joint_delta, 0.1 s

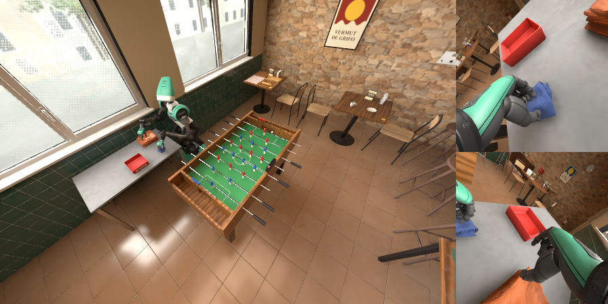R joints 37 24 -32 110 38 -71 3, 529 -34 154, 17 13 -98, 75 63 21, 41, tips 15 8 125, 15 85 126, 6 44 75, -10 40 66, -21 39 59. L joints 4 25 -20 129 3 -88 37, 420 166 47, -3 -1 -100, -99 -13 3, 30, tips 15 -24 125, 21 -69 125, 4 -69 125, -12 -68 122, -28 -71 109. Torso joints 259. Base. Camera 635 1816 1436, -41 -53 -74, -74 67 -6

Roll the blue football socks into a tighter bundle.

Rt500500500i500500500m500500500r500500500l501500500 L500497496492493501504494t500499500i500501500m500501500r500501500l500502500 B500500500
